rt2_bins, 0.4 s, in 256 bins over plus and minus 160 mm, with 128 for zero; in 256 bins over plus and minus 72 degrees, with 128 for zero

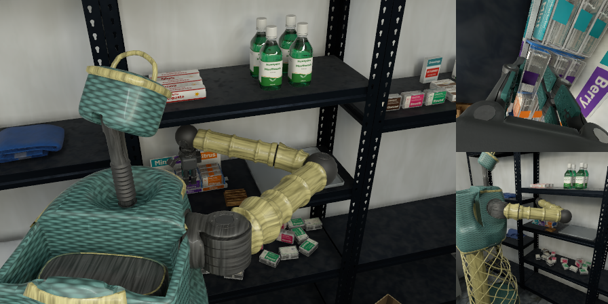R 673 11 75, 27 10 -96, 90 34 29, 32. Base. Camera -702 -350 1046, 85 12 -52, 13 -99 -3

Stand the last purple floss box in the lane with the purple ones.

0 128 128 123 128 128 128 192 128 128 128
